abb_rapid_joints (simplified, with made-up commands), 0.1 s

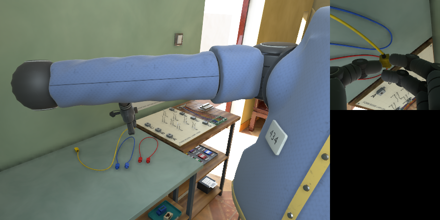R joints 86 -3 104 113 51 -9 -110, 457 -797 108, -14 -44 -89, 12 -90 42, 4, tips 0 -16 159, 15 16 161, -15 4 157. Torso joints 739. Base. Camera 399 287 684, -10 -91 -40, -100 9 5
MoveAbsJ [86.3,-3.0,103.7,113.1,50.8,-9.1,-110.1], v10, fine, tool0;
g_MoveTo 3.9;
Set_thumb [0.0,-16.5,159.5];
Set_index [15.2,15.7,160.8];
Set_middle [-15.2,4.2,157.5];
Set_torso [738.7];
Set_base [0.0,0.0,0.0];

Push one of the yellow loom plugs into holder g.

MoveAbsJ [83.9,1.4,102.1,108.1,51.5,-2.7,-112.1], v400, fine, tool0;
g_MoveTo 0.0;
Set_thumb [0.0,-9.8,155.4];
Set_index [15.2,5.2,155.9];
Set_middle [-15.2,4.8,157.5];
Set_torso [740.4];
Set_base [0.0,-0.1,0.0];
